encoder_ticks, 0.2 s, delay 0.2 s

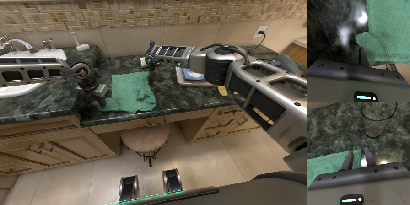R joints 83 5 -103 42 -116 42 48, 722 -63 54, 68 6 -73, 10 -100 1, 33. L joints 95 40 -113 93 -89 67 33, 485 194 20, 6 -2 -100, -35 -94 0, 3. Torso joints 316. Base. Head -8 50. Camera 116 -11 429, 64 -9 -77, -14 -99 0
2995,2104,876,2523,725,2530,2599,33,3129,2503,758,3109,1031,2805,2418,3,316,0,0,2048,1957,2617

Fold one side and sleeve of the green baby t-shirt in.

2970,2088,873,2490,718,2507,2596,33,3129,2503,758,3109,1031,2805,2418,1,316,0,0,2048,1957,2619
